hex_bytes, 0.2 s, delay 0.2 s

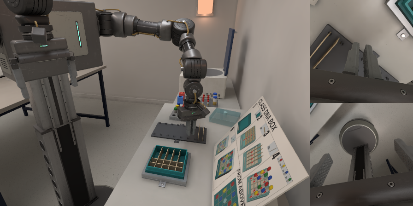R -277 149 470, 0 100 1, -70 0 -71, 110. L 148 455 722, 0 100 0, -97 0 -25, 10. Base. Camera 1391, -1 39 92, 100 3 0

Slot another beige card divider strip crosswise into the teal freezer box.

8008008008008008000006B171480B7FA800A4DE92800800800
